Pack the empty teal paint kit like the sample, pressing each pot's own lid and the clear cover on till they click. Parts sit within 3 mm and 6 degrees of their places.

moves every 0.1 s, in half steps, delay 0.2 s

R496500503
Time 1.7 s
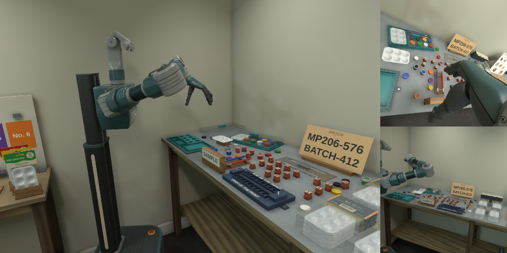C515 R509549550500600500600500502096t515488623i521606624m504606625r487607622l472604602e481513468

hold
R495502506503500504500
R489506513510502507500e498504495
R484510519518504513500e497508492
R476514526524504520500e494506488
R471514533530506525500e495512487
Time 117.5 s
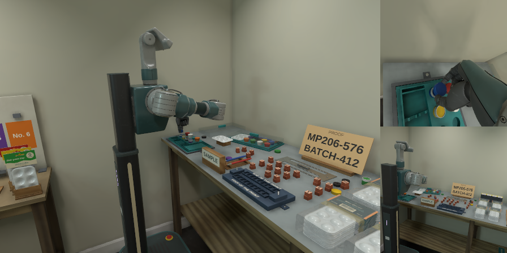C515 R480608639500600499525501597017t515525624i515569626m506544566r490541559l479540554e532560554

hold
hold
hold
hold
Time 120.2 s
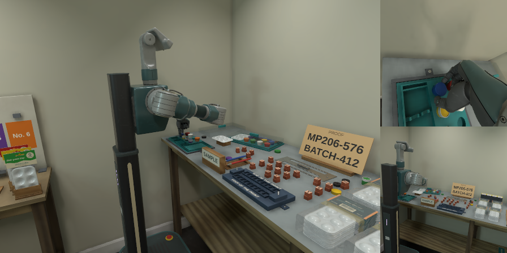C515 R481614638499600500524500597024t515520624i515574626m506544568r490541561l478540555e531566552

R502486496m500500502r500500502
R504462491501502498500m500500502
R523450467501506498500m500500501r500500501
R548458432500514500500
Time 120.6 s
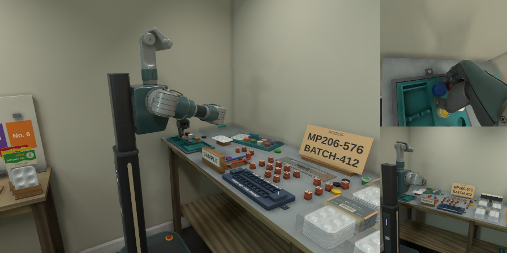C515 R481612638499600500524500597024t515520624i515575626m506543573r490540565l479539559e532564551

R573476404499520502500e559498418
R580488392500524500500e561506401
R582496389500524500500e556502392
R582500389498524499500e550500386
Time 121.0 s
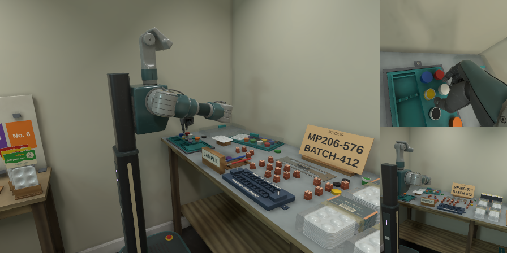C515 R493605624500600501534500594024t515520624i515575626m506543574r490540566l479539559e543562537

R581502390498524499500e542500380
R581502390497524501500e534498374
R581502390497524501500e526494366
R581500390498522499500
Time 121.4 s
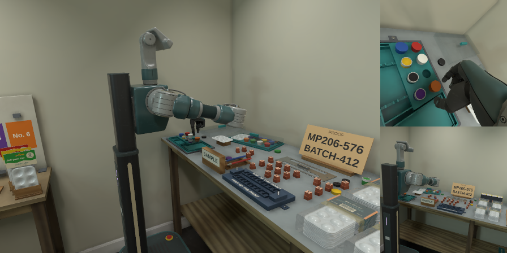C515 R510604602500600501550499587024t515520624i515575626m506543574r490540566l479539559e553562513

R580500392498522499500
R582500393500524500500
R580502392500524500500
R581502390498524499500
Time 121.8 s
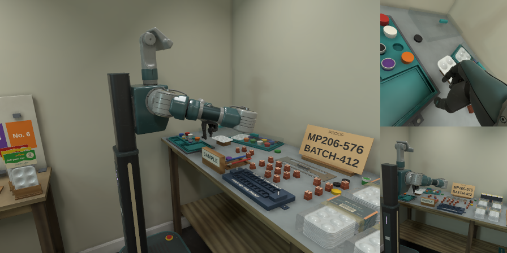C515 R527604579500600500563500577024t515520624i515575626m506543574r490540566l479539559e554559484

R580500392498524499500
R582498393500524500500
R582498393500522500500
R582500393498522499500
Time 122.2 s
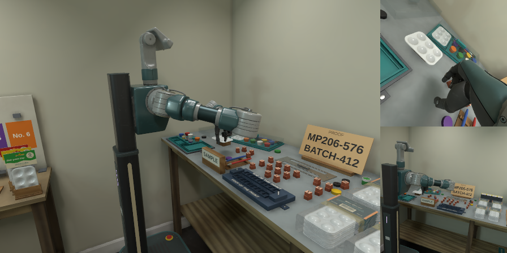C515 R545605557500600501576500565024t515520624i515575626m506543574r490540566l479539559e546554457

R580500392498524499500
R580500392500524500500
R581498390500524500500
R581498390500524500500
